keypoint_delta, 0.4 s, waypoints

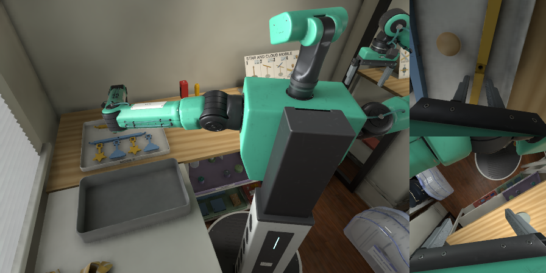R 607 421 805, 1 100 0, -100 1 9, 110. L -440 869 1101, 0 100 1, -23 -1 97, 33. Base. Camera 890, 1 66 75, 100 -2 0

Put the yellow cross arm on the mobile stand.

R500500500 L500501499506501469491500533 B500500500
